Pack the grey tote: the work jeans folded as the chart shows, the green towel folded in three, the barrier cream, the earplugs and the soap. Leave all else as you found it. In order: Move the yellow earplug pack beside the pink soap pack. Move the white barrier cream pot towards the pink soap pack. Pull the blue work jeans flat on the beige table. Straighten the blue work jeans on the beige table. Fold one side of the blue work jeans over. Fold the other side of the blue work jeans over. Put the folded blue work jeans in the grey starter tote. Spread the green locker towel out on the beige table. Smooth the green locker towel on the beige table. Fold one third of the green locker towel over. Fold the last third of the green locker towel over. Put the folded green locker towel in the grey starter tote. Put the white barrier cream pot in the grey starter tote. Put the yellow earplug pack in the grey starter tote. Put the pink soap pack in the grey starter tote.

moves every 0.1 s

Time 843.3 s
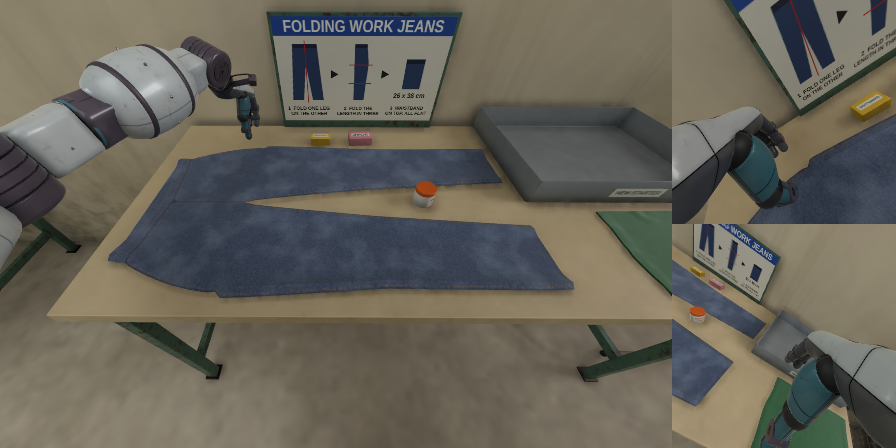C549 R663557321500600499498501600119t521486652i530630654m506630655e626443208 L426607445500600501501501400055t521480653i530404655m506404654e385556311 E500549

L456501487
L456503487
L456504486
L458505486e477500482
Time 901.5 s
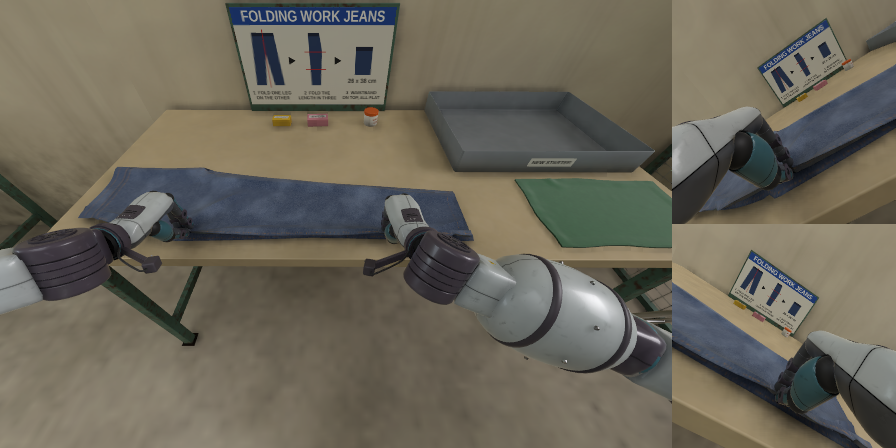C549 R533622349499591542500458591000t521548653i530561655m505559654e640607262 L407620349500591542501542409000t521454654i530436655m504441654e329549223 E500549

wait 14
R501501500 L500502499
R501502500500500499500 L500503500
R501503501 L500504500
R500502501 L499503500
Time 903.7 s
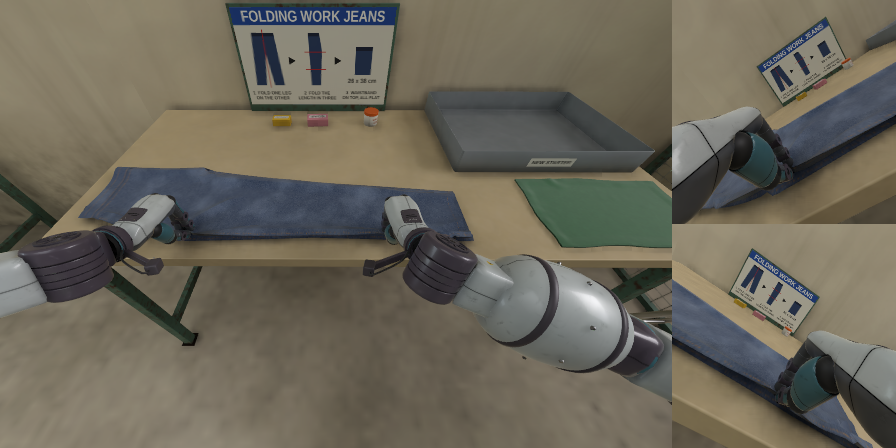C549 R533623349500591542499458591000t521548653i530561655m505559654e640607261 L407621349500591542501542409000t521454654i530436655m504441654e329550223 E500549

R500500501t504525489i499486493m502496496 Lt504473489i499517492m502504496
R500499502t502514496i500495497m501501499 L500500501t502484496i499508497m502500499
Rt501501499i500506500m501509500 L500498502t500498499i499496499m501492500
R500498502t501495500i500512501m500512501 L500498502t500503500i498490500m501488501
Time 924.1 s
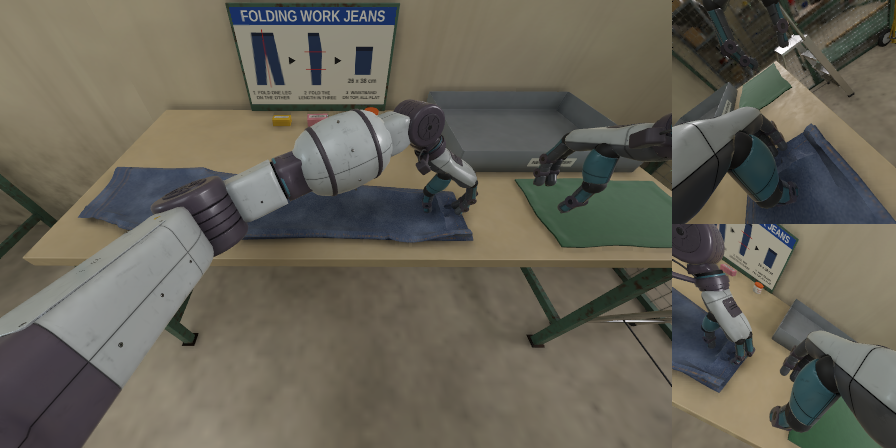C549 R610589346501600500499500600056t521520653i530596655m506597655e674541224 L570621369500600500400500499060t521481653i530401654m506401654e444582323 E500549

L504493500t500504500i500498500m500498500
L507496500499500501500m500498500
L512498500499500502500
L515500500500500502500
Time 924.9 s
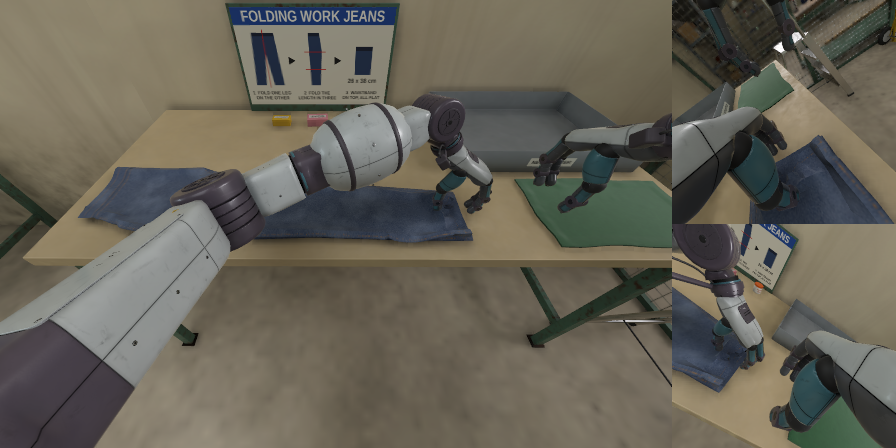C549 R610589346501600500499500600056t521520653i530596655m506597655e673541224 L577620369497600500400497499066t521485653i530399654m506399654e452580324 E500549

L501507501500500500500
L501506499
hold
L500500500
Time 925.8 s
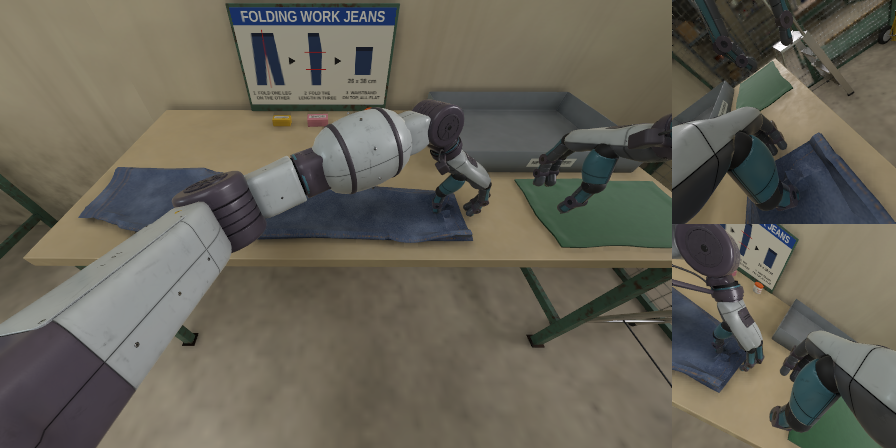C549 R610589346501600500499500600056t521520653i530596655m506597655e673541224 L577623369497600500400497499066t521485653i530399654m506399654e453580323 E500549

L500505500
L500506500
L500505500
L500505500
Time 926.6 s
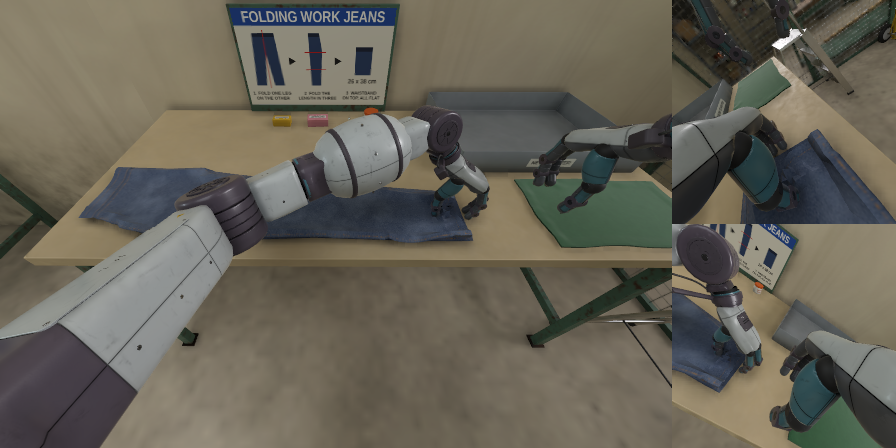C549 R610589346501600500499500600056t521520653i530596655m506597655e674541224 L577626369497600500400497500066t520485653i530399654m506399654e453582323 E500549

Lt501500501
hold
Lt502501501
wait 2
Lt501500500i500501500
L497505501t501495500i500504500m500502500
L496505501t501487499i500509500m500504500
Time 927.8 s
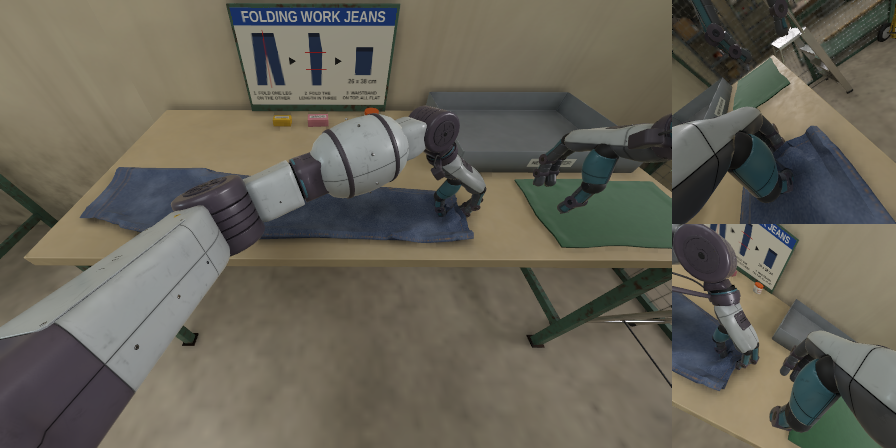C549 R610589346501600500499500600056t521520653i530596655m506597655e674541224 L576626369496600500400496499021t522457649i530421651m506412652e452582323 E500549

L499503499t500497501i500502501
L498504499t500502501i500500501
L497505500t499509502i500496501m500499501
L497505500t499515504i500492502m500497502
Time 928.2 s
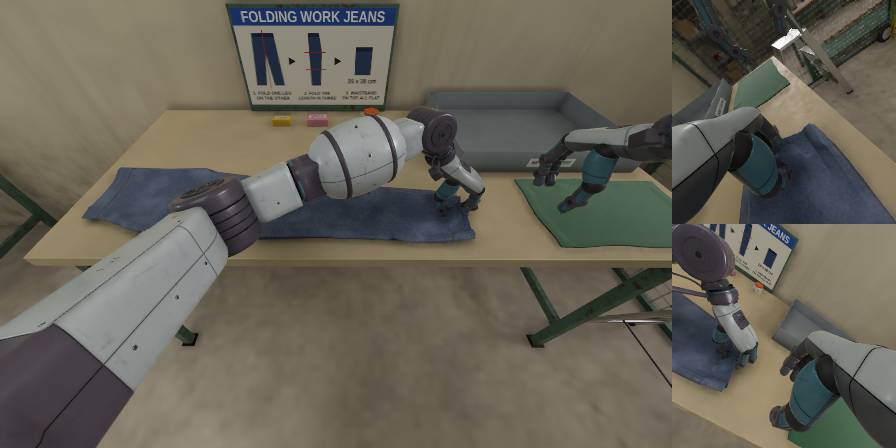C549 R610589346501600500499500600056t521520653i530596655m506597655e674541224 L575626369497600500400497500017t522455649i530420653m506415653e450583323 E500549

L496504500t499517504i500492502m500497501
L496505500i500495502m500500501
L495507501t500513503i500498501
L496507501t500504502i500502500m500503500
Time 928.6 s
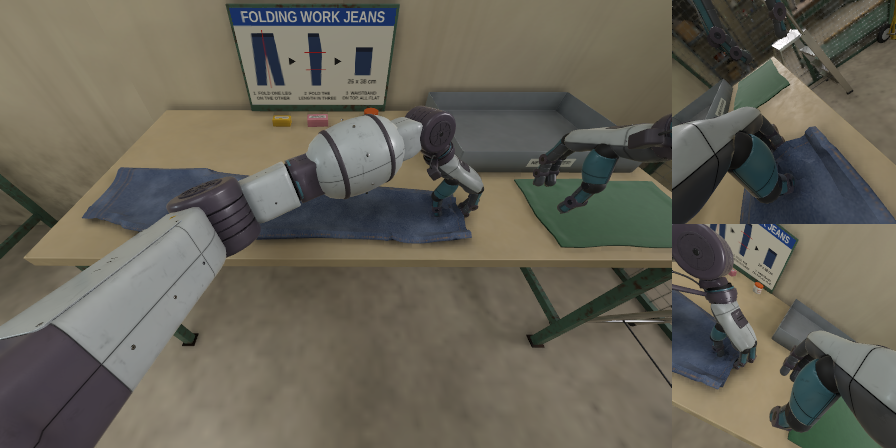C549 R610589346501600500499500600056t521520653i530596655m506597655e674541224 L574626369497600500400497500033t521467652i530413655m506413655e450583323 E500549

L495507501t501497500i500504499m500501499
L495507501t502487498i500510498m500504499
L495506501t502480494i500515496m500507497
Lt503473491i500519494m500510497
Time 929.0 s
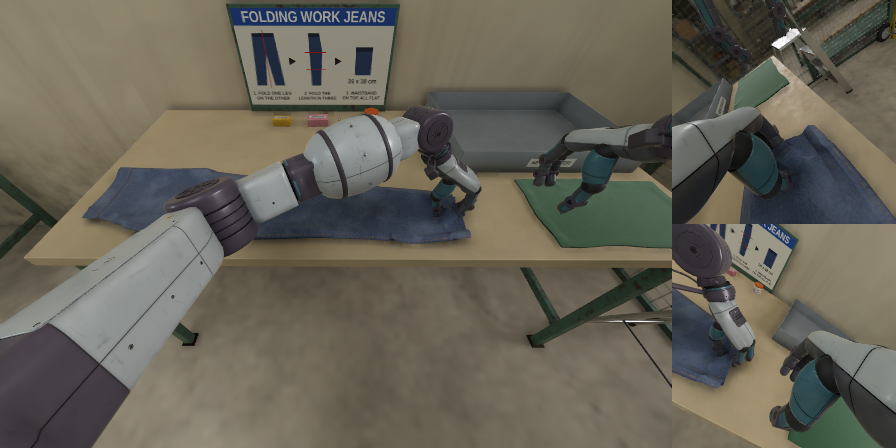C549 R610589346501600500499500600056t521520653i530596655m506597655e674541224 L573626369497600500400497499022t522460652i530419654m506416654e448583323 E500549

L498505500t503478492i500515495m500509497
L497505500t502481493i500514495m500507498
Lt502482493i499515495m500506498
L497505500t502482493i499516495m500506499
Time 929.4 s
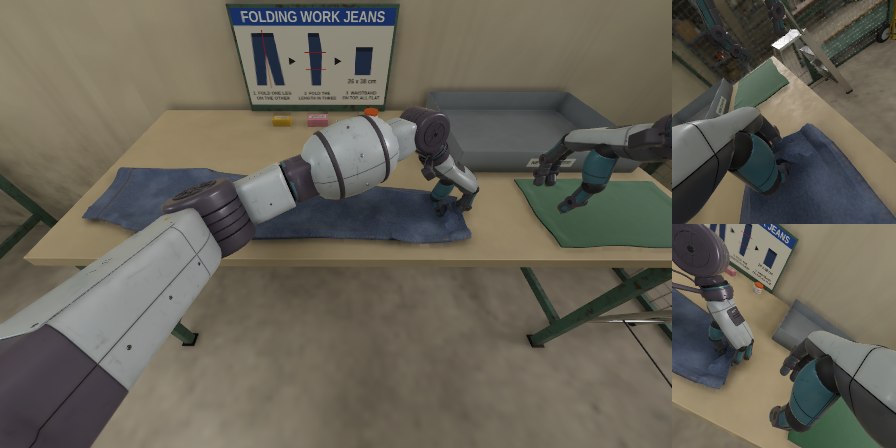C549 R610589346501600500499500600056t521520653i530596655m506597655e673541224 L572626369497600500400497500005t522449649i530425652m506423652e447583323 E500549

L496506500t502482493i499517495m501506499
L496505500t502482493m501507499
L496506501t503481492i500518494m501507498
L495506501t503480492m500508498
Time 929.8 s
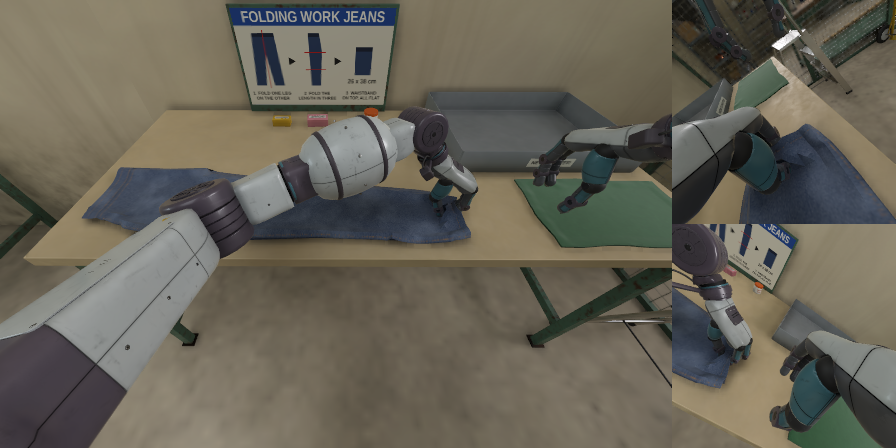C549 R610589346501600500499500600056t521520653i530596655m506597655e674541224 L571626369497600500400497500002t522448649i529426653m506425653e446584322 E500549

L495506501t503479491i500519493
hold
Lm500508497
Lt502479491
Li499520493
hold
L497506501t502478491m501508497
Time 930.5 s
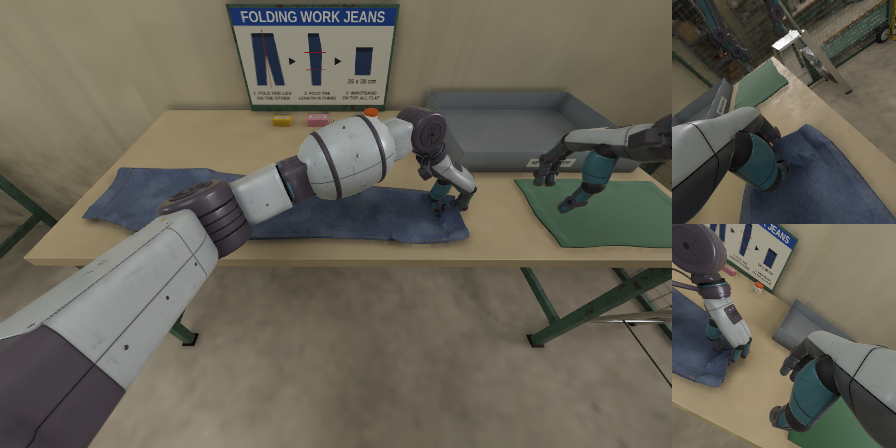C549 R610589346501600500499500600056t521520653i530596655m506597655e674541224 L570626369498600500400498500001t523448650i531427654m505427653e446584322 E500549

hold
L498506501t502477490i498520492m501509496
Li498521492
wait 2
L498503501
L497500501
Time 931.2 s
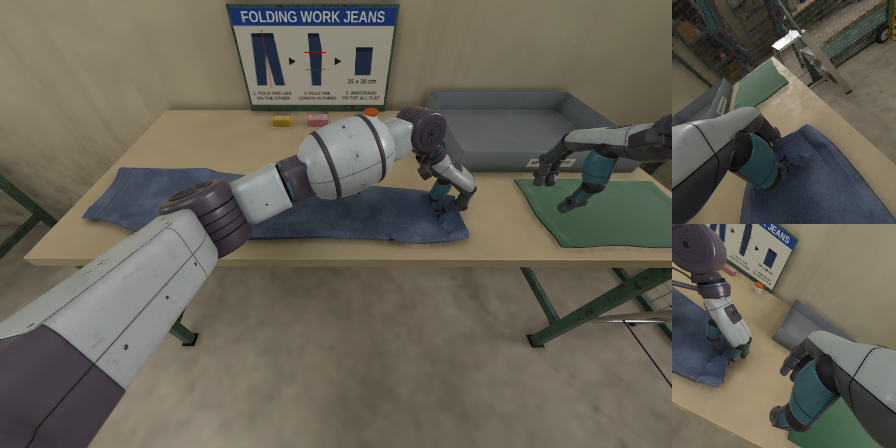C549 R610589346501600500499500600056t521520653i530596655m506597655e674541224 L570626369498600500400498500000t523447650i531427654m506427653e446584323 E500549

L497495501t502476489
L497490501500499499500m500509496
L497486501
L497485501500500499500i498521491
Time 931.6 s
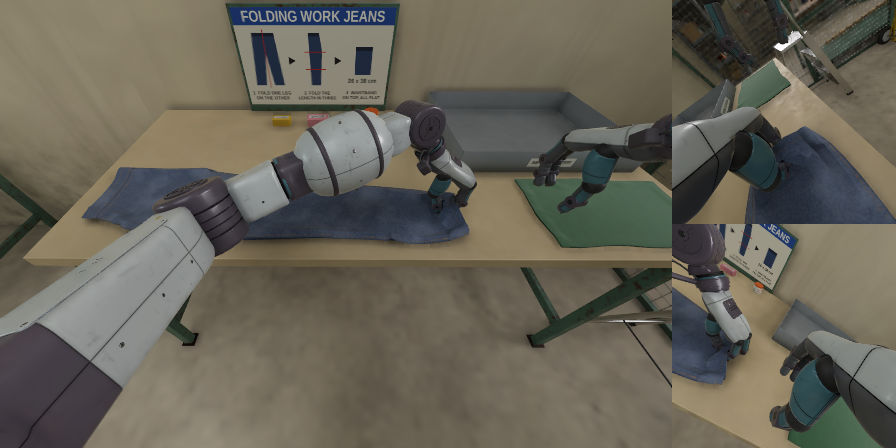C549 R610589346501600500499500600056t521520653i530596655m506597655e673541224 L569623369498600500400498499000t523448650i531427654m506428653e444582323 E500549

L498485501
L499488501500500499500
L499490500
L499493500
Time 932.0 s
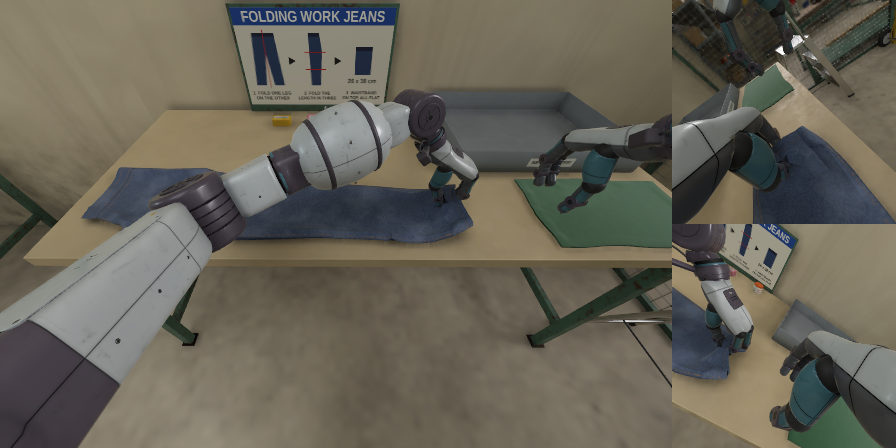C549 R610589346501600500499500600056t521520653i530596655m506597655e673541224 L568617370499600500400499499000t522448650i529427654m505428653e443581323 E500549

hold
hold
hold
hold
L496493500
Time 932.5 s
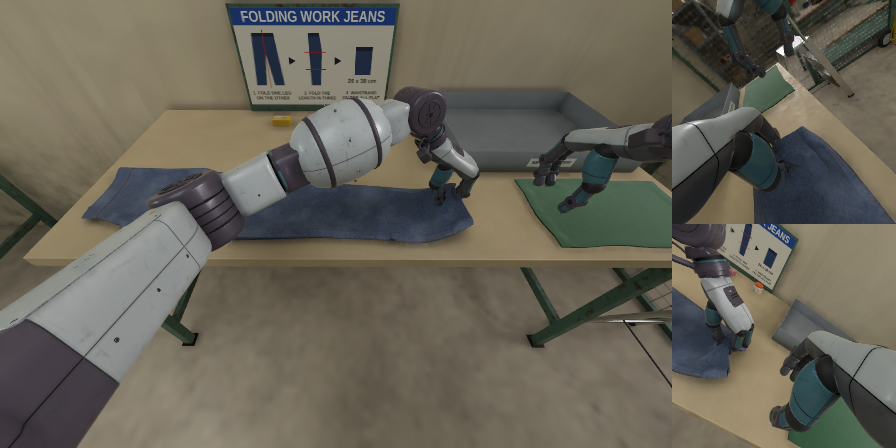C549 R610589346501600500499500600056t521520653i530596655m506597655e673541224 L568616370499600500400499499000t522448650i529427654m505428653e443580323 E500549

L492485500
L487477500
L483473500e485486504
L480470501e482484504
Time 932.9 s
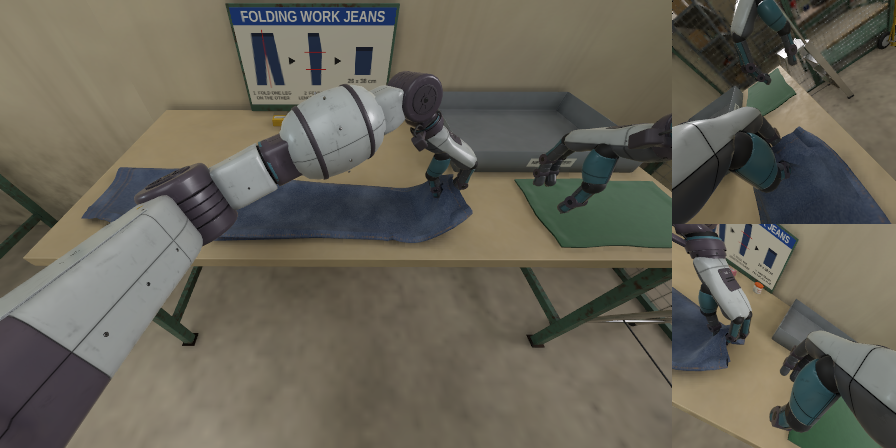C549 R610589346501600500499500600056t521520653i530596655m506597655e673541224 L563607369499600500400500499000t522448650i529427654m505428653e439577324 E500549

L478468501e482485503
L476469501499500499500e480488501
L475469501499500498500
L473469501499500498500
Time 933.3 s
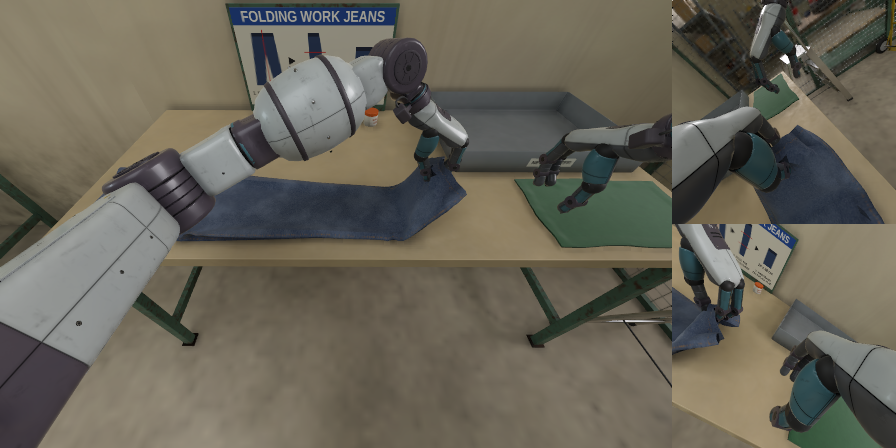C549 R610589346501600500499500600056t521520653i530596655m506597655e673541224 L554594370501600500400501499000t522448650i529427654m505428653e430571325 E500549

L471469502499500498500
L470471502500500497500
L469472502500500497500
L468475501499500497500
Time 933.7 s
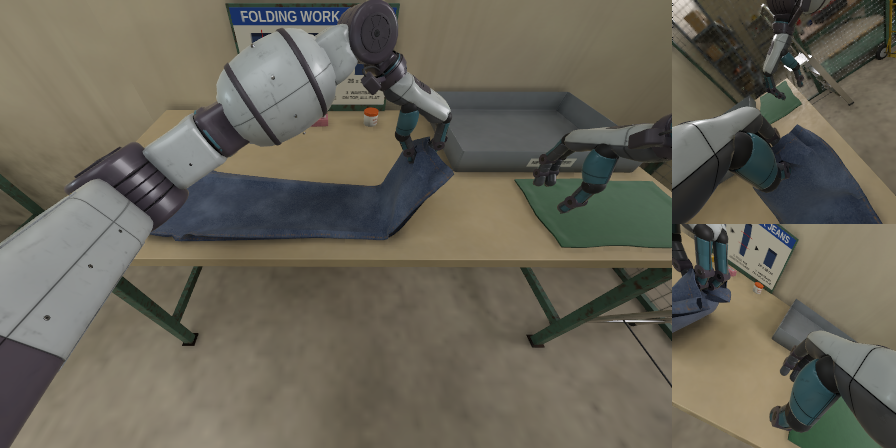C549 R610589346501600500499500600056t521520653i530596655m506597655e673541224 L542582370505600500400505499000t522448650i529427654m505428653e420569324 E500549

L467477502499501497500e473492495
L465481502500500497500
L464483502500500496500
L463485501499500495500
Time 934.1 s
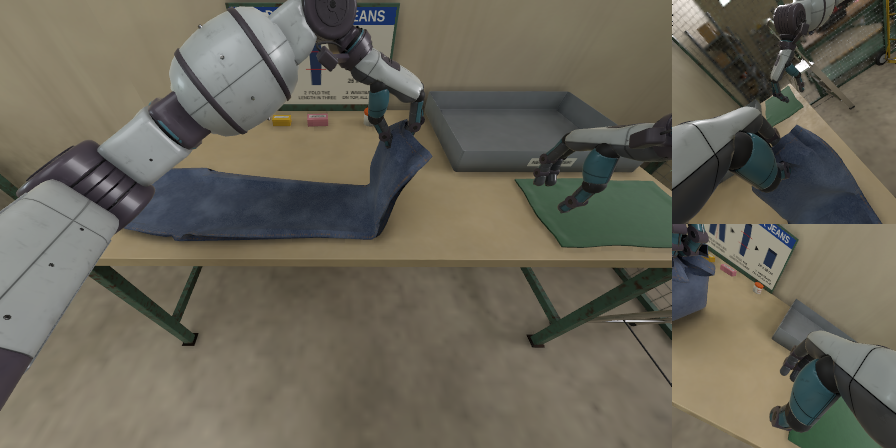C549 R610589346501600500499500600056t521520653i530596655m506597655e673541224 L528573371511599501401511499000t522448650i529427654m505428653e408567320 E500549

L461487502499500494500
L459489501500500493500
L458491501500500493500
L458493501499500494500e469506482
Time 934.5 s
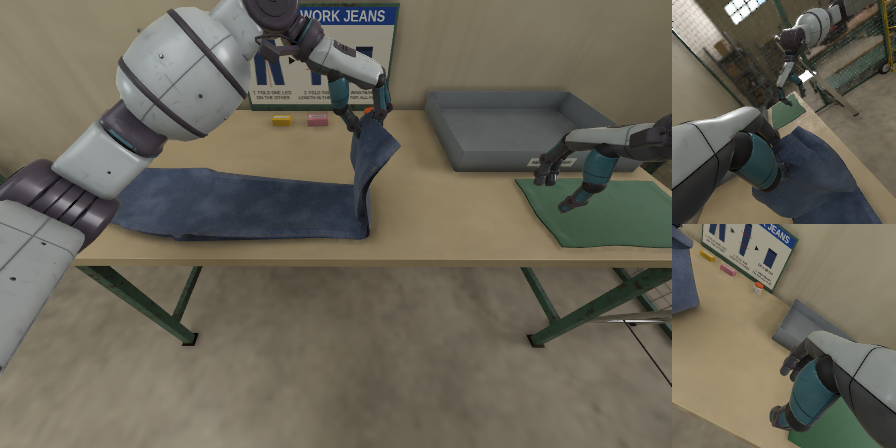C549 R610589346501600500499500600056t521520653i530596655m506597655e673541223 L513569371519598501402519499000t522448650i529427654m505428653e395571313 E500549

L460496501499500494500e470506481
L460500502500500493500e472511479
L460505502500500492500e473515477
L460510501499501492500
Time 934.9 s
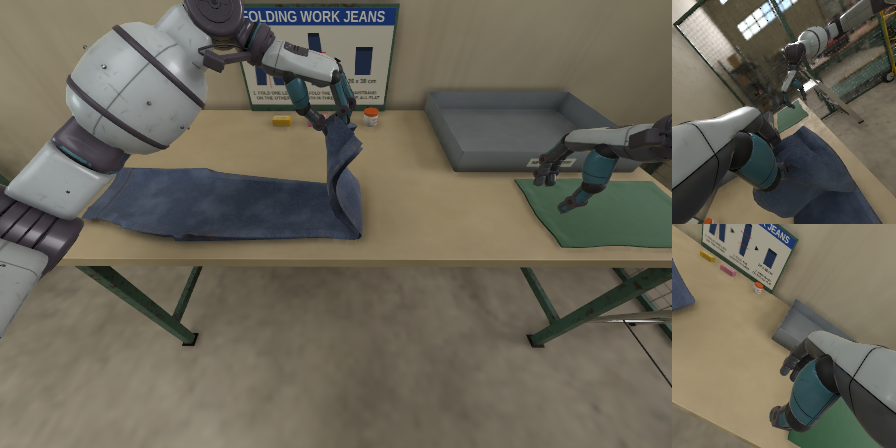C549 R610589346501600500499500600056t521520653i530596655m506597655e673541224 L495568371530595501405531499000t522448650i529427654m505428653e383576304 E500549

L460515500499501492500
L461518501499500493500
L462521501500500493500
L463522501500500492500e480517473
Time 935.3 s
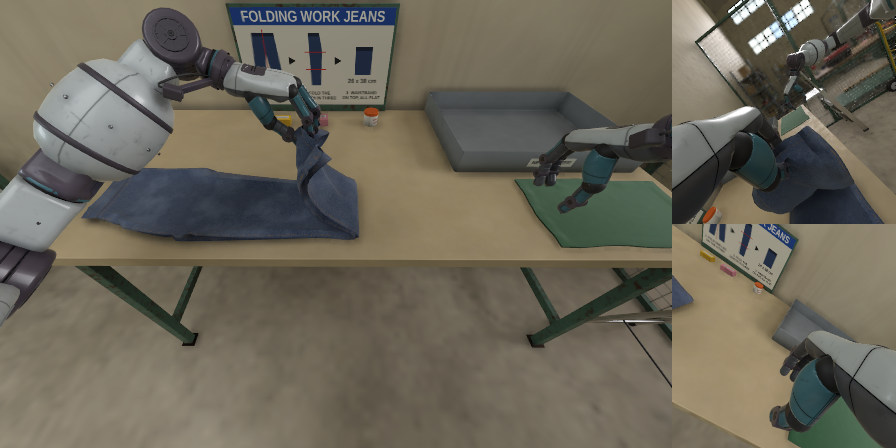C549 R610589346501600500499500600056t521520653i530596655m506597655e674541224 L479575371541591501409541499000t521447650i529427654m505428653e374584293 E500549

L464524501499500492500
L465524501499500493500
L467524501500500493500m501508497
L468524501500500494500
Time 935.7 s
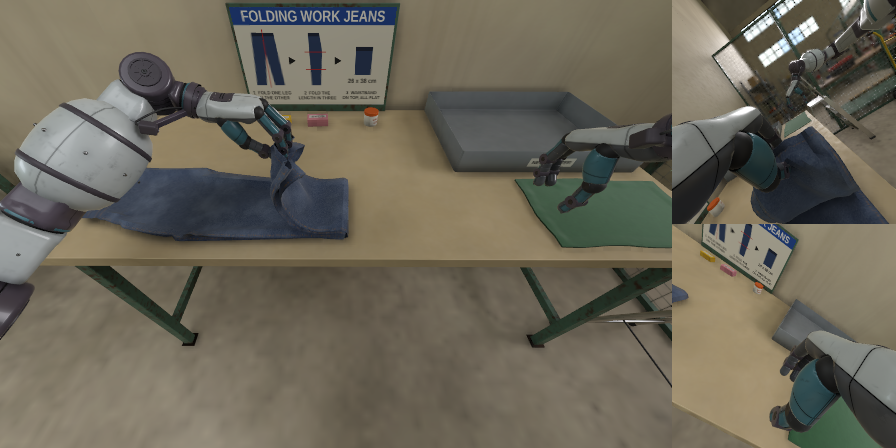C549 R610589346501600500499500600056t521520653i530596655m506597655e674541224 L465585372551586501414551499000t521447650i529427654m506429653e367591282 E500549

L469526500500500494500
L471527500500500494500e493512481
L471529501500500494500e494511483
L472531501499501494500e497512485
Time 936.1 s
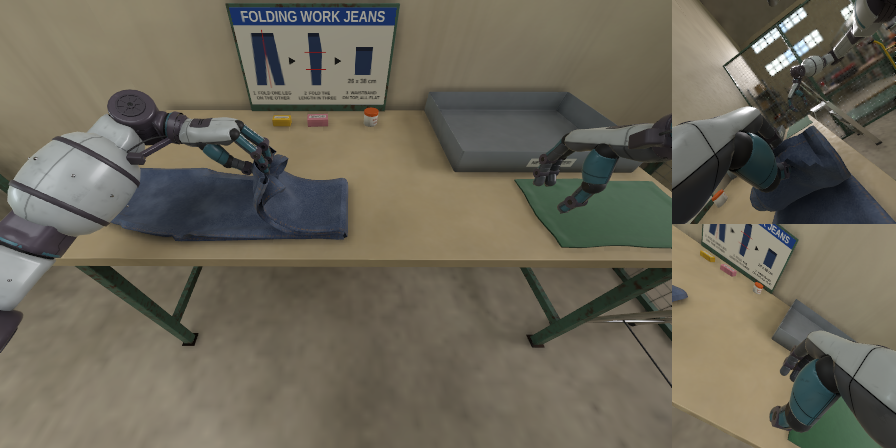C549 R610589346501600500499500600056t521520653i530596655m506597655e674541224 L453596372559581501419559499000t521447650i529427654m506429653e364597274 E500549

L473533500499501494500e499514486
L477530500500500495500
L480526500500500496500
L486520500500500497500
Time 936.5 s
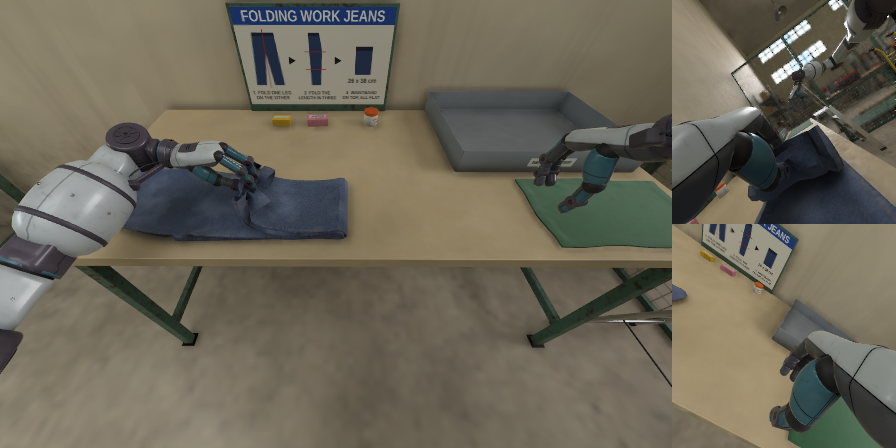C549 R610589346501600500499500600056t521520653i530596655m506597655e674541224 L443608372566575501425566499000t521447650i529427654m506429653e364602269 E500549

L490515501
L495508500500500499500
L498503500500500500500
hold
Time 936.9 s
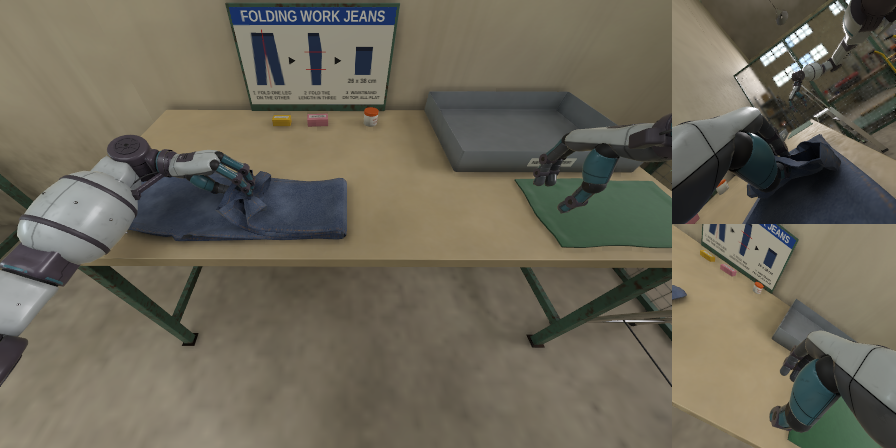C549 R610589346501600500499500600056t521520653i530596655m506597655e674541224 L440612372567574501426567499000t521447650i529427654m506429653e365604267 E500549

hold
hold
hold
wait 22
L497502500500500498500
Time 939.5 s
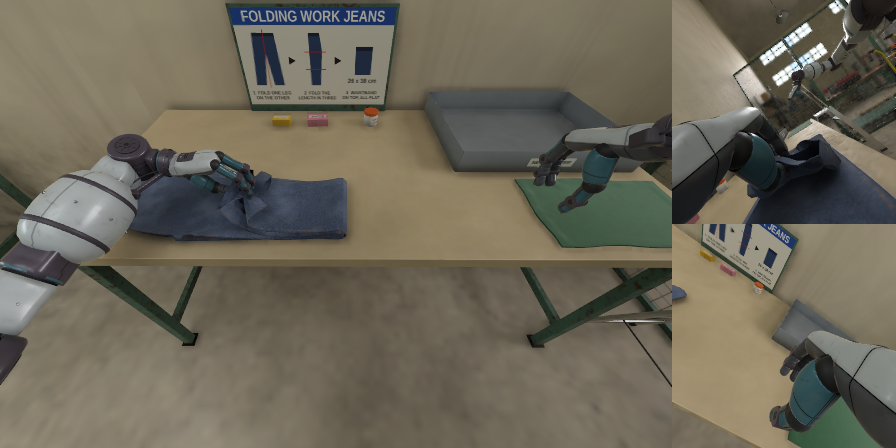C549 R610589346501600500499500600056t521520653i530596655m506597655e674541224 L440612372567574501426567499000t521447650i529427654m506429653e365604268 E500549

L494504500500500497500
L490508499500500495500
L488509499500500494500
L487511499500500494500i500522491
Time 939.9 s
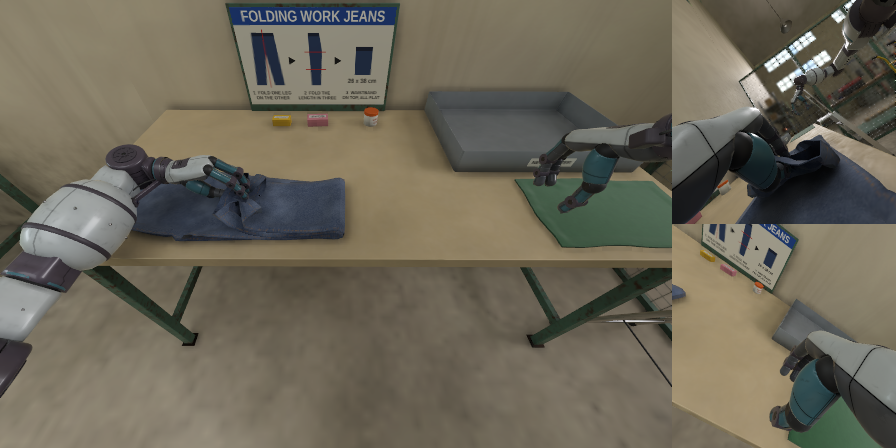C549 R610589346501600500499500600056t521520653i530596655m506597655e674541224 L436615371572569501431572499000t521447650i529427654m506429653e366606266 E500549

L488509499500500494500
L491508499500500495500e501503498
L493506499500501497500m500508496
Lt504475489
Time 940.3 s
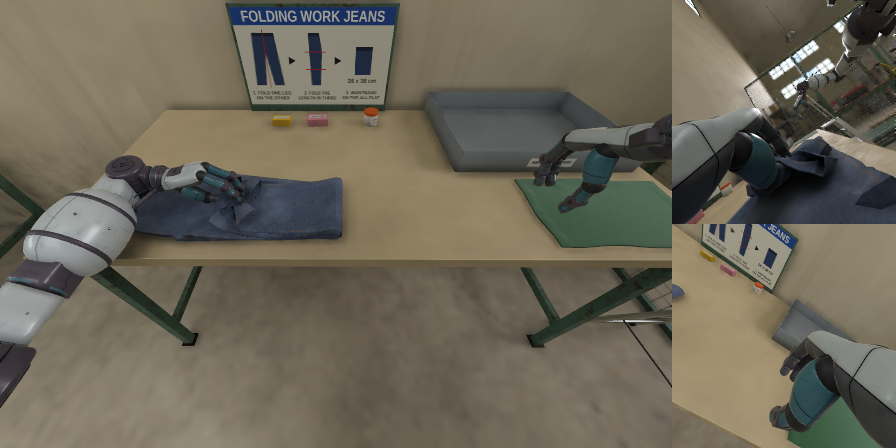C549 R610589346501600500499500600056t521520653i530596655m506597655e674541224 L433617371576565501435576500000t522447650i531428654m506429653e367608265 E500549

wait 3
Lm501509496
hold
Lt503482493i498517494m501506498
L501499501t502487495i498513495m501504498
L502498501t501490497i499511497m501503499
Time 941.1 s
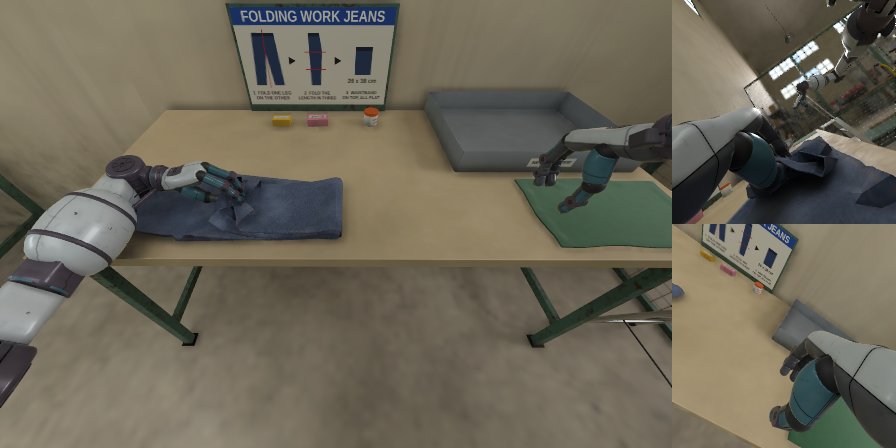C549 R610589346501600500499500600056t521520653i530596655m506597655e674541224 L433617371576565500435576500000t521448651i530428654m506429653e367608265 E500549

L502498500t501498499i499506498m500501499
L502498500500499500500t500509502i500498500m500496501
L502498500t500507502i499500500m500499501
L502498500t500510502i500495501m500496501
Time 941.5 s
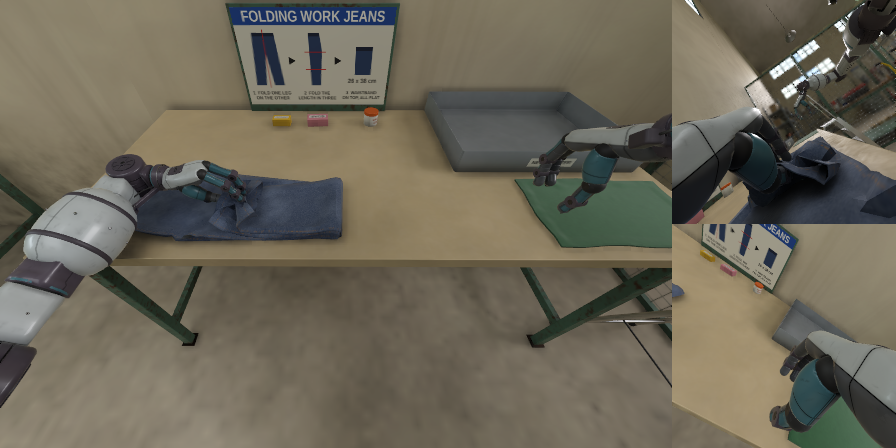C549 R610589346501600500499500600056t521520653i530596655m506597655e674541224 L434617371576565501435576499008t521456653i530428654m506427654e367608265 E500549

L502498500t500506501i500498500m500499500
L502498500t501507500i500496500m500496500
L502498500t500499500i500501500m500501500
L501498500t500501499i500497500m500497500
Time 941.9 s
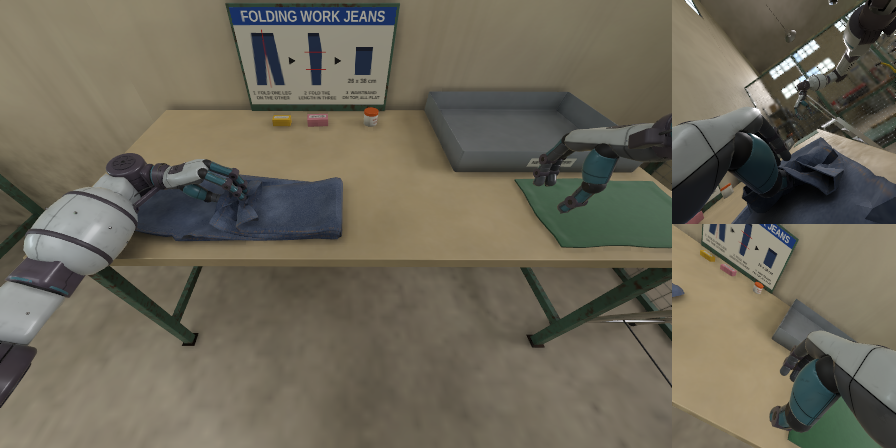C549 R610589346501600500499500600056t521520653i530596655m506597655e673541224 L435616371576565501435576499018t521462654i530424655m506424654e367608265 E500549

L501498500t500503500i500495500m500495500
L501499500t500508500i500491500m500491500
Lt500508500i500491500m500491500
hold
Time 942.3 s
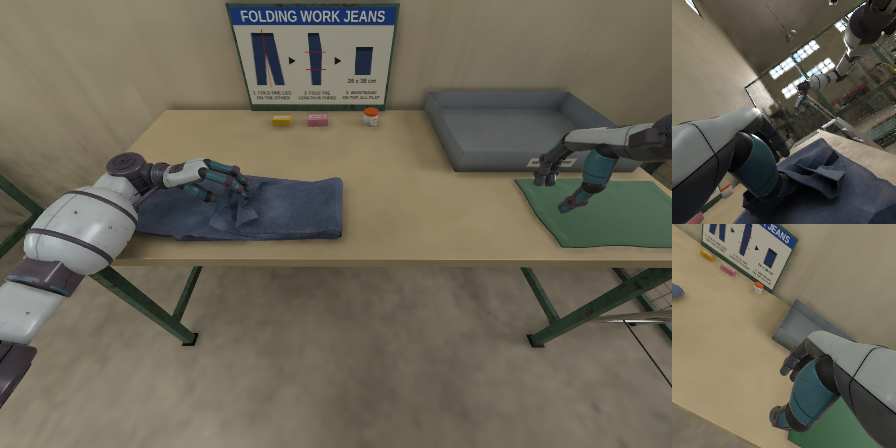C549 R610589346501600500499500600056t521520653i530596655m506597655e673541224 L435615371576565501435576499031t521468654i530417655m506416654e367608265 E500549

hold
hold
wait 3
L495500500
L489499500
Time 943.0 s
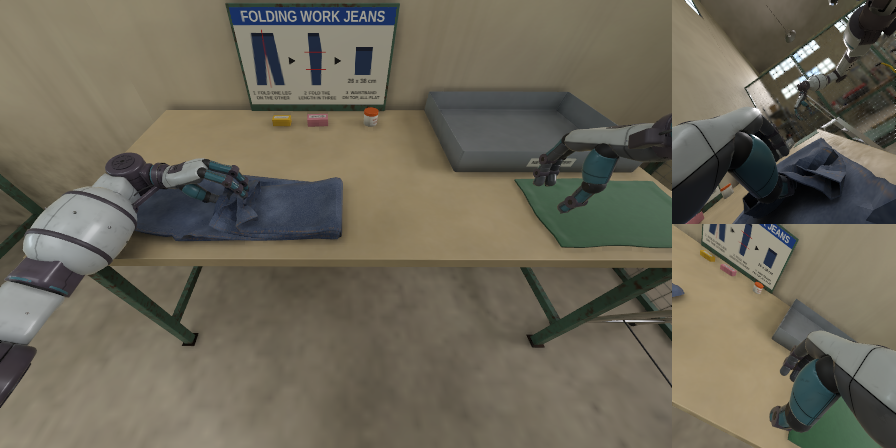C549 R610589346501600500499500600056t521520653i530596655m506597655e673541224 L434615371576565501435576499036t521470653i530414655m506414654e367608265 E500549

L482499500
L478499500
L475498500
L474497500e493491500
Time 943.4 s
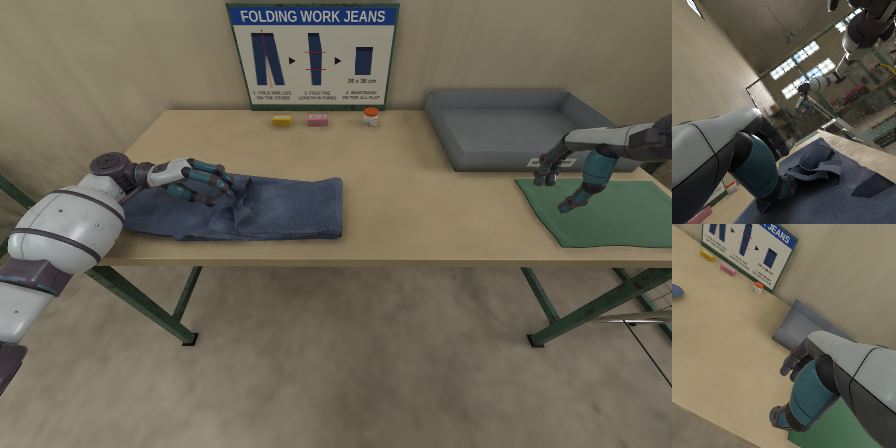C549 R610589346501600500499500600056t521520653i530596655m506597655e674541224 L425615371577564501436577499036t521470653i530414655m506414654e365606265 E500549

L475496500e493490501
L476495500e494491502
L479494500499501504500e492488502
L480491500499501508500
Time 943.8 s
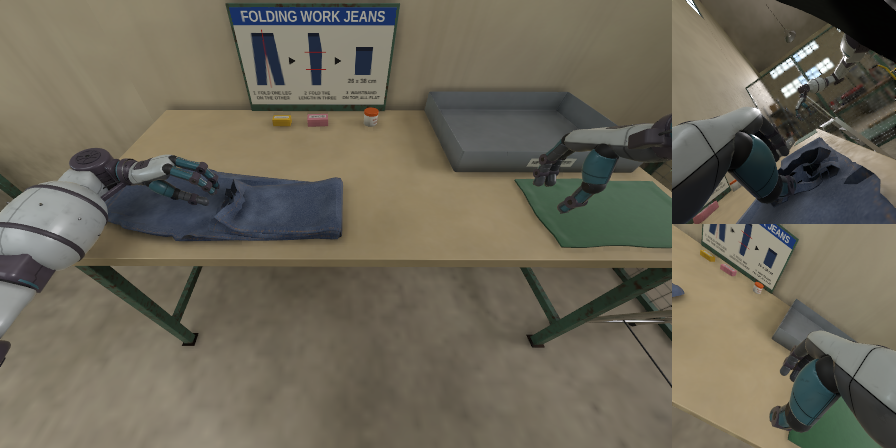C549 R610589346501600500499500600056t521520653i530596655m506597655e674541224 L415613371574567500433574499036t521470653i530414655m506414654e362602265 E500549

L481486501500500511500
L482482501501500512500
L484480501500500513500
L484477502500500513500
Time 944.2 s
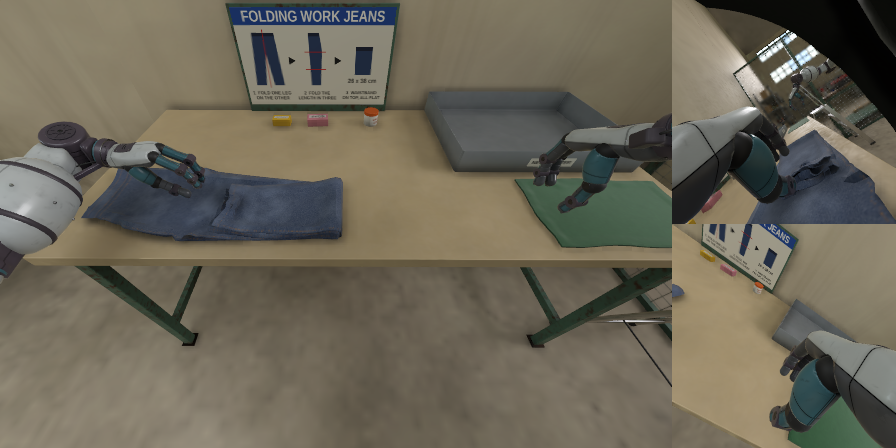C549 R610589346501600500499500600056t521520653i530596655m506597655e674541224 L407606371562579500421562499036t521470653i530414655m506414654e357594266 E500549

L486477502500500511500
L489479502500500509500
L493484502500500507500
L495487501500500505500
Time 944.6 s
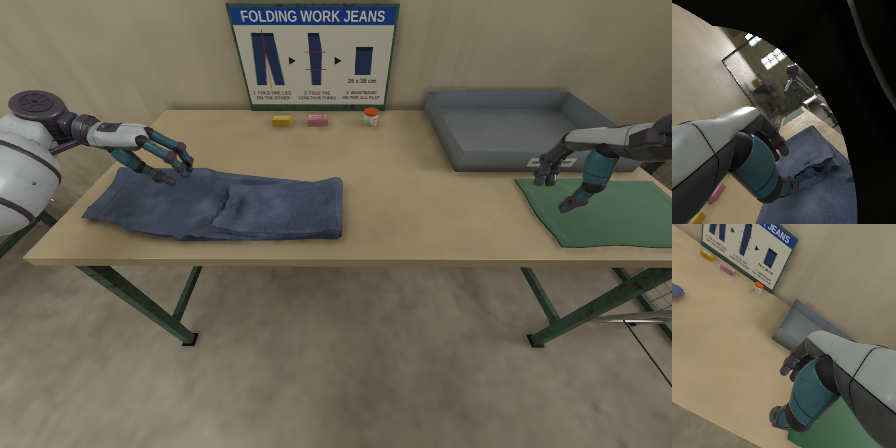C549 R610589346501600500499500600056t521520653i530596655m506597655e673541224 L402598372552586500414552499036t521470653i530414655m506414654e354586268 E500549

L497494500500500503500
hold
hold
hold
B501501500
